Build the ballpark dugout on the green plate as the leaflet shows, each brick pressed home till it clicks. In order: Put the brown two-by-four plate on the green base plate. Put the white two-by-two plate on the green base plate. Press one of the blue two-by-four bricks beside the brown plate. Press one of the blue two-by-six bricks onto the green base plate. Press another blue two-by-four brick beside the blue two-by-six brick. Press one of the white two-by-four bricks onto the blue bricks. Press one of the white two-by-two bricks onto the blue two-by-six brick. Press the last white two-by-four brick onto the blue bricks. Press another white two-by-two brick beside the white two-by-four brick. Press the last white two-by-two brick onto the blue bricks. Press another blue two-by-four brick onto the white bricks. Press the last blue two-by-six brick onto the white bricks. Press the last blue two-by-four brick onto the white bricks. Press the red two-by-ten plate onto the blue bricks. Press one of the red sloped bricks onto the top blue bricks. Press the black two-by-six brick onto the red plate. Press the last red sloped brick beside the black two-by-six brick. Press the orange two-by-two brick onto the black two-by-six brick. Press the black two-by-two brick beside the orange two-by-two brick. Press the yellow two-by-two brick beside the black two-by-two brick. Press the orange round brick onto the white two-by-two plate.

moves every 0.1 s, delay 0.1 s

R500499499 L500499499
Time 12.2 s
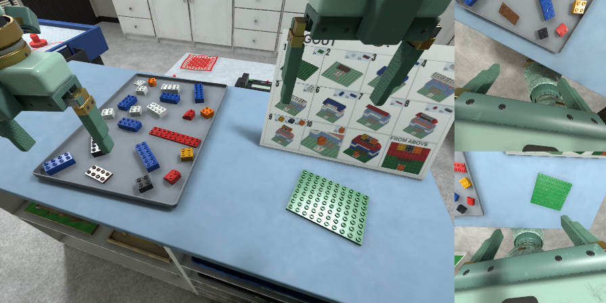C548 R535540310500600499600500497110e598497279 L441557303500600499600500496110e379504265 E502548

L500500499
L499502499500500499500
R500500500 L496504499499501497500
L493507499499501494500
L490510498499500493500e484524491
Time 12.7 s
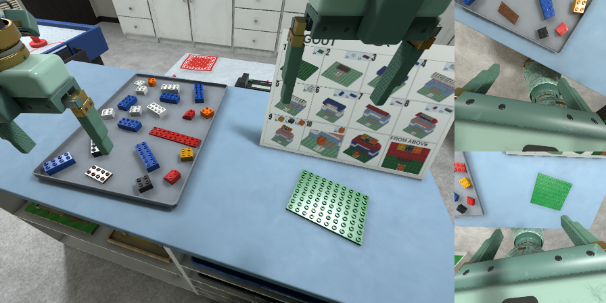C548 R535540310500600499600500497110e598497279 L440558303502600499600498496110e378505265 E502548

L487513496499500492500e481530487
L483515495499500490500e479534480
L479518493500499490500e479536474
L474520491501497491500e480537468
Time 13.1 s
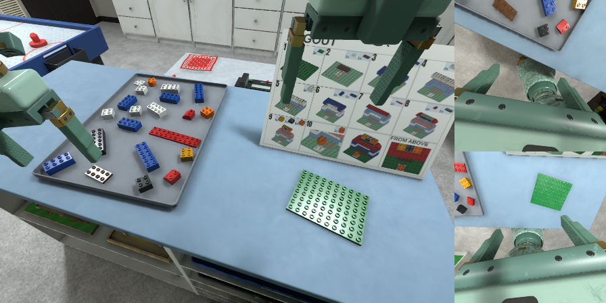C548 R535540310500600499600500497110e598497279 L434563301515599497599485496110e369518258 E502548

L470522488501496491500e482535459
L466523484501495492500
L462523479501493495500
Re500500500 L459523474501491497500e496523440
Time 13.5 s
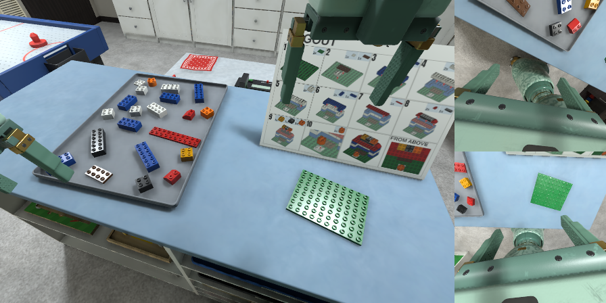C548 R535540310500600499600500497110e598497279 L421573297529596500596471501110e362534240 E502548

Re500500500 L457522469501491500500e502513436
L455519464501491504500e508504437
L456514460500490506500e513498437
L457510457498491508500e517491442
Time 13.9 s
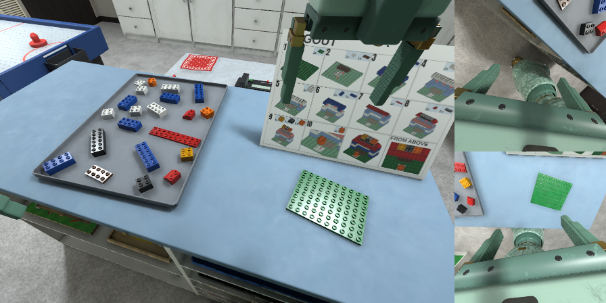C548 R535540310500600499600500497110e598497279 L402583283530595506594470513110e362541212 E502548

L460506455497492509500e521485448
L464502456497493510500e523481454
L469498458496494511500e523479461
L474495461496495510500e523478468
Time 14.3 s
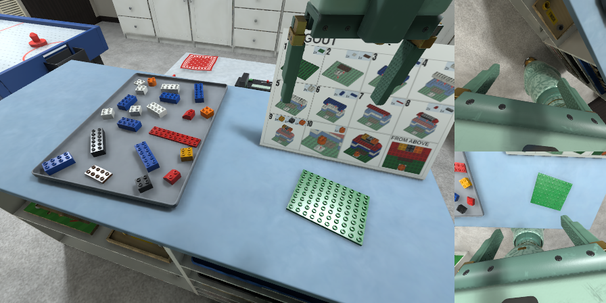C548 R535540309500600499600500497110e598497279 L385586264517598507595482526110e372535188 E502548

L479493467496496509500e521479476
L484493475496498508500e516483483
L489495482497499505500e511488490
L493497488498499503500
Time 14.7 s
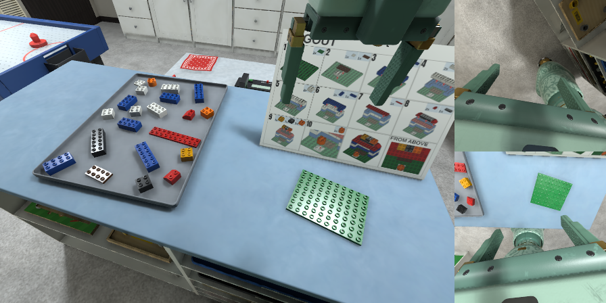C548 R535540310500600499600500497110e598497279 L375584249503600502595497532110e381527176 E502548

L497498495
hold
hold
R504499497500502500500 L500502500500500500460
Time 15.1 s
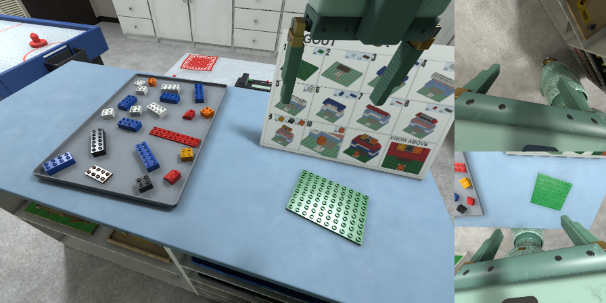C548 R535540310500600499600500497110e598497279 L373583246500600500594500533110e383525174 E502548

R510499493500504500500 L500504500500500500460
R518500487500507500500 L501506499500500500460
R526500481500510500500 L501508499
R536499475500514500500 L501511500
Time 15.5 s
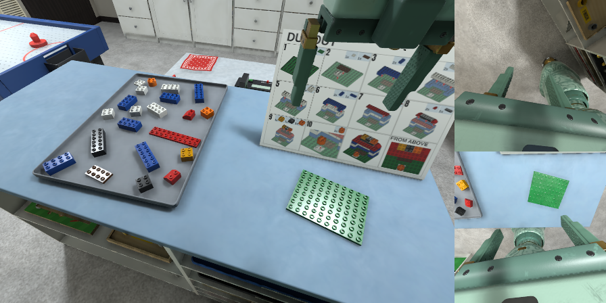C548 R539540307500600499600500490110e603498276 L373585246500600500594500533062e383526174 E502548

R543499470500518500500 L501514500500499500500
R546499468500519500500 L500515499e498510501
R547499467499519499500 L500515499e498511501
R547499467499519499500 L500515500e498509502
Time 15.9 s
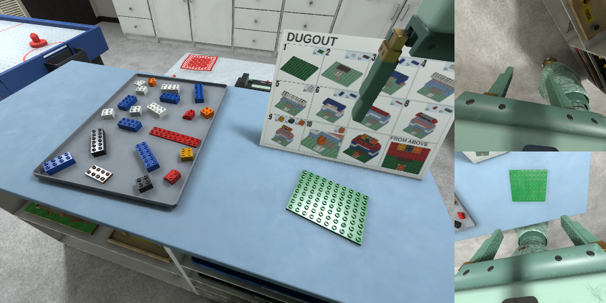C548 R557540294499600500594501466110e619503262 L373591246500600500594500534062e382529175 E502548

R545499468499519500500 L500515500e499508501
R539499472499516500500 L500512500e499507501
R530499478499512499500e514521475 L500508499e499505501
R520499485499508499500 L500506499e500504501
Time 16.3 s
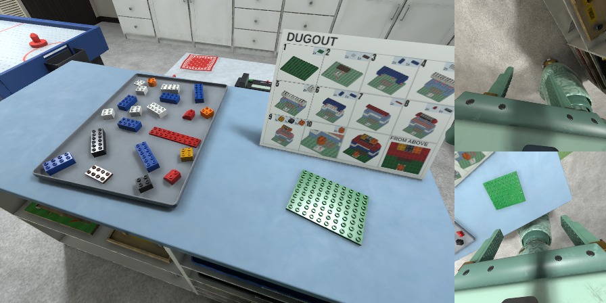C548 R576540281498600500581502442110e631512243 L373597246500600500594500534062e381533175 E502548

R512500491499505499500 L500505500e500503501
R506500496 Le500501501
hold
L500500499
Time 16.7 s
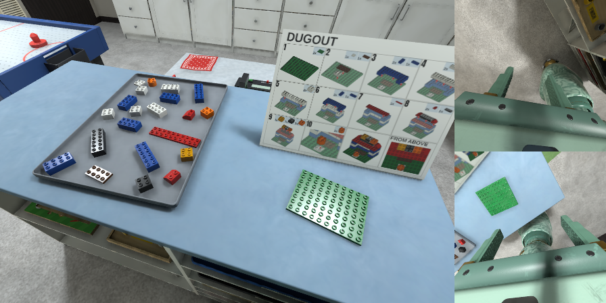C548 R582540276499600500576501435110e634517238 L373599246500600500594500534062e381534175 E502548

hold
L500500500
R500499500500501500500 B500502494
B499504484
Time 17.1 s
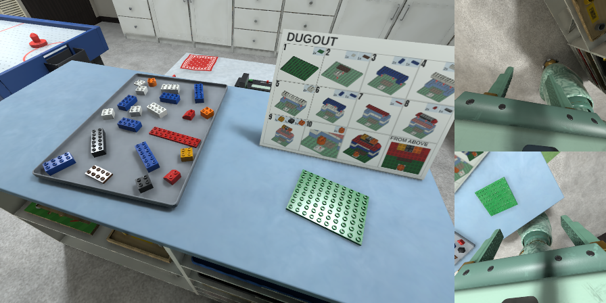C548 R582540276499600499576500435110e634517238 L373599246500600500594500534062e381534175 E502548

B499507473
B499510463
L500500500499500500500 B498513453
B498515445
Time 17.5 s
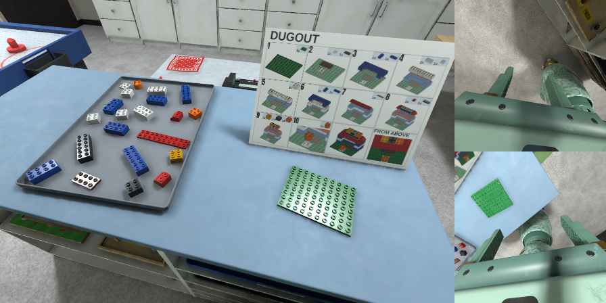C548 R582540277499600499576500435110e634517238 L373599246500600500594500534062e381534175 E502548

B498517437
B498518431
B498520427
B497521425
